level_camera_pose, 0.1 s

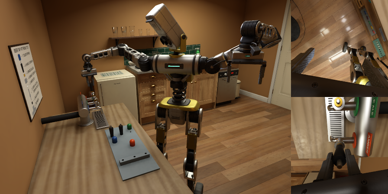R -453 374 1387, 1 100 0, -84 1 -54, 26. L 416 219 764, 0 100 0, -91 0 41, 110. Base. Camera 641, -2 34 94, 100 5 0
R387593597501600500416501446026 L604555441500600500409500541110 B500500500

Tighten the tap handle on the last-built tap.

R387593597500600500400500494000
